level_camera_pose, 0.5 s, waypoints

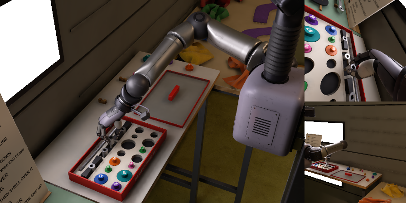R -129 862 919, 0 100 0, -95 0 -32, 12, tips 13 26 104, 20 50 105, 4 52 104, -9 36 47. Base. Camera 914, 0 61 79, 100 0 0
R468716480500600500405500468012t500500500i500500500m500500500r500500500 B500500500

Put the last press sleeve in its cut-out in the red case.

R468718480500600500405500468000t501507498i499497499m500495498
